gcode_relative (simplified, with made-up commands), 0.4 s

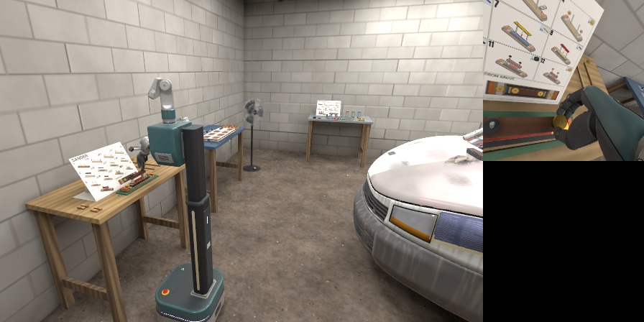R 449 -214 112, 0 1 -100, 86 -52 0, 19, tips 15 30 124, 24 64 125, 6 65 125, -10 42 56, -22 42 51. Base. Camera -759 1225 768, 29 -90 -33, -95 -30 0

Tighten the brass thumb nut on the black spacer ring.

G91 G1 X0.5 Y1.1 Z-0.3 A-0.2 B0.0 C-44.0 S4.2
